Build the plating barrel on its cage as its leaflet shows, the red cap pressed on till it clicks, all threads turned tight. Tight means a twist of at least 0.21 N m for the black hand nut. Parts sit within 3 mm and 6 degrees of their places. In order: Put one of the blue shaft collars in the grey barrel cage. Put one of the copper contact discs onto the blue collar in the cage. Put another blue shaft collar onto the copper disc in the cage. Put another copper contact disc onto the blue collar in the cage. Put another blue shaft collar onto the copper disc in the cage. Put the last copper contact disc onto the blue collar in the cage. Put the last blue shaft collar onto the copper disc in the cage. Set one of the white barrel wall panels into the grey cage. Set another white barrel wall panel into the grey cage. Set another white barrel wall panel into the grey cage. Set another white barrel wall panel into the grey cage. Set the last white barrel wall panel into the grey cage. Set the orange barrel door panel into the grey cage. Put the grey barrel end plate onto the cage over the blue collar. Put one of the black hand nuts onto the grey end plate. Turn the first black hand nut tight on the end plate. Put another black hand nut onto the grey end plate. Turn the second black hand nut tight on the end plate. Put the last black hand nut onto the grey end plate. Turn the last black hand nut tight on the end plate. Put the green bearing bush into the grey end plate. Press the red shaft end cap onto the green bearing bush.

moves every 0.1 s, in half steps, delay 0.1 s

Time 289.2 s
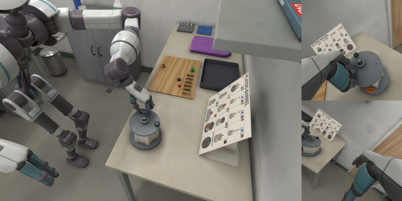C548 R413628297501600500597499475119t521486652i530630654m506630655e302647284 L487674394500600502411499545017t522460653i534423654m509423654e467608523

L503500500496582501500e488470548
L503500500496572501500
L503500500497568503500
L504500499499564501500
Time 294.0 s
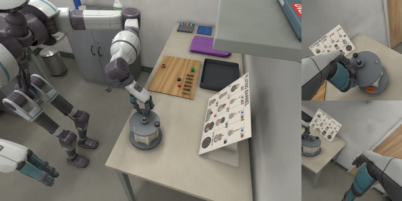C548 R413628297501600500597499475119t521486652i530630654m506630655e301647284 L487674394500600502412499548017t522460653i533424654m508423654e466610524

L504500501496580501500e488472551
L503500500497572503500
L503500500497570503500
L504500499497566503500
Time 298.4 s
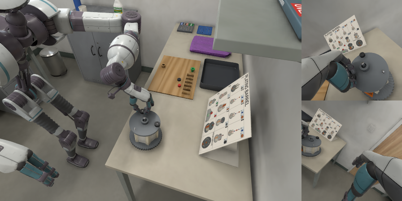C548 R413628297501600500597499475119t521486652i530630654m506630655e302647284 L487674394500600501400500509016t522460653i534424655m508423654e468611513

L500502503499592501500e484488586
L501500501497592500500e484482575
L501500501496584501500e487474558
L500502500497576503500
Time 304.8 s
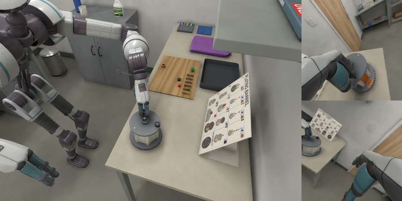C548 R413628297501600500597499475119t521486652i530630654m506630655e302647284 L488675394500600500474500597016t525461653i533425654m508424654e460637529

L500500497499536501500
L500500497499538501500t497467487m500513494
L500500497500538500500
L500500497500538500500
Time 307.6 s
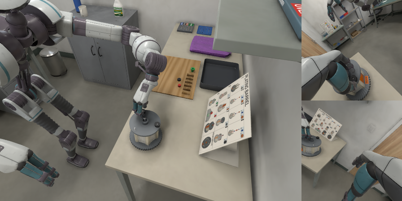C548 R413628297501600500597499475119t521486652i530630654m506630655e302647284 L488669393499600500540500592031t521468653i534417655m509416655e463635518

L500448500
L500468500
hold
hold
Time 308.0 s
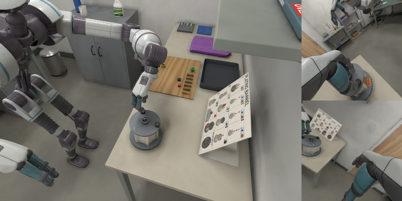C548 R413628297501600500597499475119t521486652i530630654m506630655e301647284 L488662393499600500540500592030t521467653i534417655m509416655e464632518

hold
Le503488503
Le507464510
Le510444513
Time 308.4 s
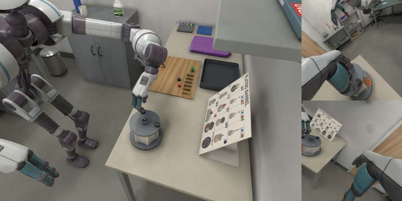C548 R413628297501600500597499475119t521486652i530630654m506630655e302647284 L488662393499600500540500592030t521467653i534417655m509416655e465628519

Le510434513
Le508432511
Le506434511
Le504434507
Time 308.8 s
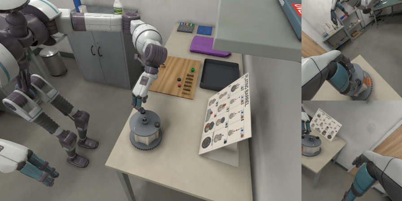C548 R413628297501600500597499475119t521486652i530630654m506630655e302647284 L488662393499600500540500592030t521467653i534417655m509416655e467614521

Le504434501
Le501434501
Le500436500
Le499432496
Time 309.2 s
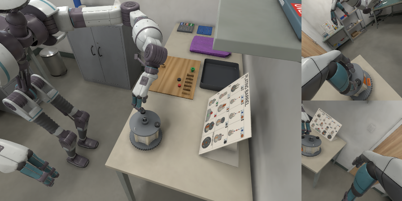C548 R413628297501600500597499475119t521486652i530630654m506630655e302646284 L488662393499600500540500592030t521467653i534417655m509416655e467599521

Le497436494
Le497440489
Le496442487
Le494438483
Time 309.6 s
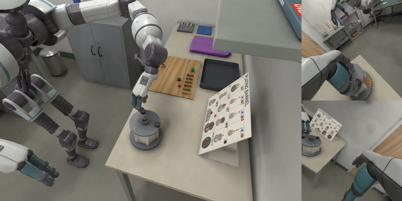C548 R413628297501600500597499475119t521486652i530630654m506630655e301647284 L488662393499600500540500592030t521467653i534417655m509416655e466586519

L501500501e493444487
hold
L500500500501500499500
hold
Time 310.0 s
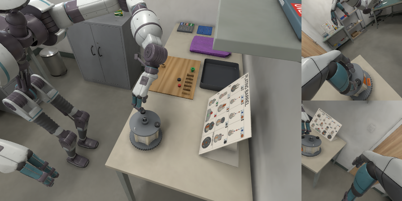C548 R413628297501600500597499475119t521486652i530630654m506630655e302647284 L488662393500600500540500592030t521467653i534417655m509416655e466579517

hold
hold
L514506523500498500500t500502500i500498500m500498500
L528514548500494500500e494510540
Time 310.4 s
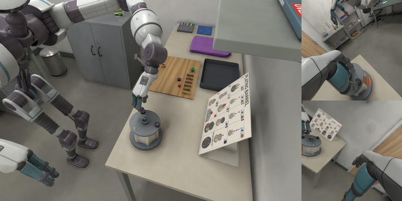C548 R413628297501600500597499475119t521486652i530630654m506630655e302647284 L489662395500600501540499592031t521468653i534416655m509416655e465579518

L546522578499490501500e488514562
L559528599500486500500e484518575
L567534611500486500500e481524578
L566534612500486500500e481528572
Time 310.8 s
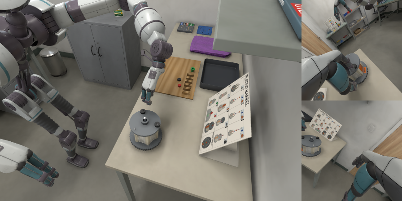C548 R413628297501600500597499475119t521486652i530630654m506630655e302647284 L501668415500600500531500595034t521469653i534415655m509415655e462583533

L567530611500486500500e478526569
L565538611503486500500e480526559
L567534611501484499500e480522554
L567532611501484499500e479526552
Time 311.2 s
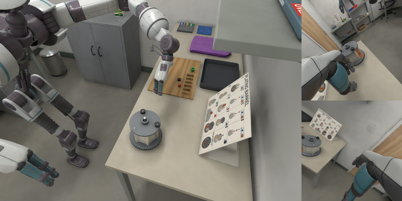C548 R413628297501600500597499475119t521486652i530630654m506630655e301647284 L515675439500600500520500598034t521469653i534415655m509415655e458589547

L567532613500486500500e480524545
L567534613500486500500e484524535
L567532611501486499500e484526532
L566536609503486500500e487526524
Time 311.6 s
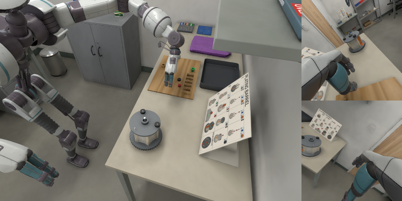C548 R413628297501600500597499475119t521486652i530630654m506630655e301647284 L530682463500600499510501600034t521469653i534415655m509415655e454595556

L567536611503484500500e489528520
L569530609501484499500e493526513
L565536608501486499500e497530506
L560534601501488499500e503532497
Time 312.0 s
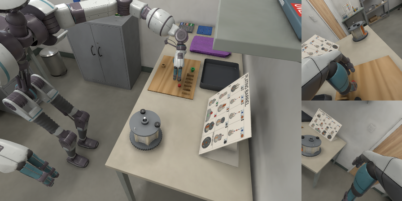C548 R413628297501600500597499475119t521486652i530630654m506630655e302647284 L544690487499600499498501600034t521469653i534415655m509415655e452602558

L542536571501490499500e503526494
L524536538
L510524513
hold
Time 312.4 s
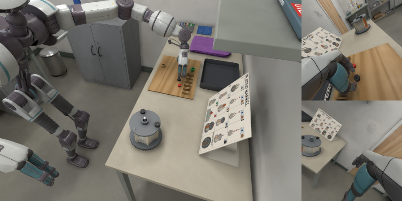C548 R413628297501600500597499475119t521486652i530630654m506630655e301647284 L551697498500600499494501600034t521469653i534415655m509415655e453607557

hold
hold
hold
hold
L494516491500498500500
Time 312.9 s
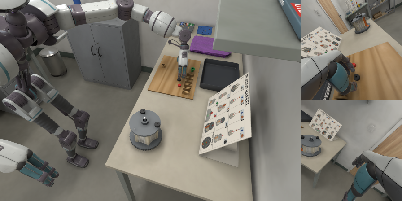C548 R413628297501600500597499475119t521486652i530630654m506630655e302647284 L551696498500600500494500600034t521469653i534415655m509415655e453607557

L490534484
L492540486
L496532490t500498500i500502500m500502500
L499522496t500495500i500506500m500506500
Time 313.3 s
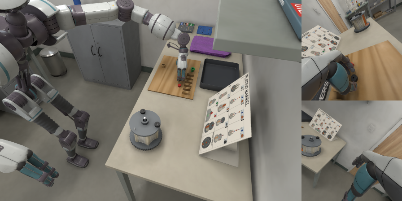C548 R413628297501600500597499475119t521486652i530630654m506630655e302647284 L549703495500600500493500600034t521469653i534415655m509415655e453610556

L499512499t500492500i500509500m500509500
Lt500490500i500511500m500511500
L499500501t500491501i500506500m500506500
Lt500496499i499503499m500503499
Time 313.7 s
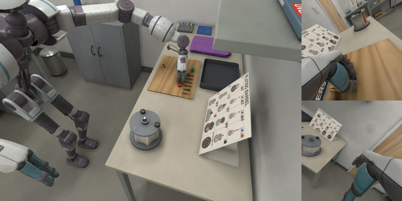C548 R413628297501600500597499475119t521486652i530630654m506630655e301647284 L549705495500600500493500600020t521464654i534424655m509423656e453611556

Lt502482494i498508496m500508495
L500492500t503471488i498514494m499514492
L500482500t503469488i498515495m499515493e501484501
L501484499t503469487i497516494m499515493
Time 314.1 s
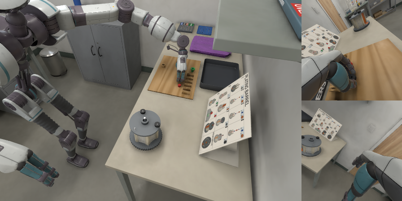C548 R413628297501600500597499475119t521486652i530630654m506630655e302647284 L549704495500600500493500600017t522461653i534424654m508424654e453610556

Lt503469488
Li497517494m500516493
L501500501
L501496501
